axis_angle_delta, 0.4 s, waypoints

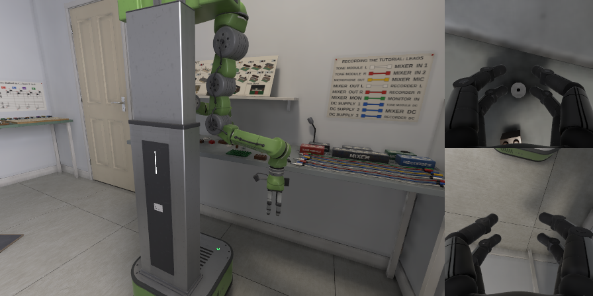R 36 -435 660, 0 0 -100, 98 22 0, 60, tips 18 -38 147, 18 38 147, -18 38 147, -18 -38 147. L 688 69 813, 56 13 -82, 22 -98 0, 36, tips 19 26 147, 18 -26 146, -18 -26 146, -18 26 146. Base. Camera -763 -577 1107, 87 42 -24, 44 -90 2

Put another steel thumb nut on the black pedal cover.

right position: 0.0 0.0 0.0; thumb: 0.0 0.0 0.0; index: 0.0 0.0 0.0; middle: 0.0 0.0 0.0; ring: 0.0 0.0 0.0
left position: -0.1 0.0 -0.9; rotation: -0.47 0.84 -0.27 0.6; thumb: -0.1 0.0 0.0; index: 0.0 0.0 0.1; middle: 0.0 0.0 0.0; ring: 0.0 0.0 0.0
base: 0.0 0.0 0.0
